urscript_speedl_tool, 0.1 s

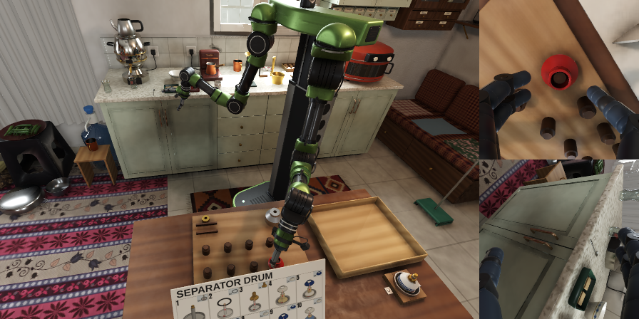R -406 751 1500, -74 62 26, -59 -79 20, 126, tips 0 -75 146, 12 74 147, -12 74 147. L 187 817 460, 0 100 0, -52 0 -85, 64, tips 0 41 145, 12 -40 147, -12 -40 147. Base. Camera 902, 4 64 77, 100 -6 0

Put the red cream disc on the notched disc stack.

speedl(in_tool([0.000, 0.000, 0.000, 0.00, 0.00, 0.00]), a=5) # right
rq_move(0) # right
set_thumb([0.000, 0.000, 0.000]) # right
set_index([0.000, 0.000, 0.000]) # right
set_middle([0.000, 0.000, 0.000]) # right
speedl(in_tool([0.001, 0.008, 0.082, 0.00, 0.00, 0.00]), a=5) # left
rq_move(141) # left
set_thumb([0.000, -0.036, 0.000]) # left
set_index([0.000, 0.032, 0.000]) # left
set_middle([0.000, 0.031, 0.000]) # left
set_base([0.000, 0.000, 0.00])
